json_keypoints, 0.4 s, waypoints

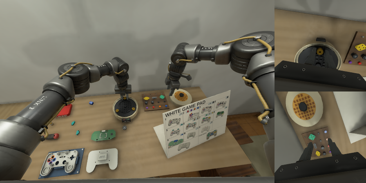R 624 -249 156, 0 0 -100, -100 -5 0, 50. L 635 70 77, -1 0 -100, -1 -100 0, 28. Base. Camera 156 -29 700, 65 1 -76, -1 -100 -2
{"right": {"points": [623.9, -248.6, 275.9, 659.0, -247.0, 155.9, 588.9, -250.7, 155.9]}, "left": {"points": [636.1, 70.8, 196.7, 634.7, 46.6, 76.8, 635.2, 94.3, 76.6]}, "base": [0.0, 0.0, 0.000]}

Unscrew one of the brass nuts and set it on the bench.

{"right": {"points": [623.6, -248.5, 275.8, 658.5, -247.1, 155.8, 588.4, -250.8, 155.9]}, "left": {"points": [635.4, 73.6, 196.2, 615.8, 58.5, 76.4, 652.6, 89.0, 76.0]}, "base": [0.0, -0.1, 0.000]}
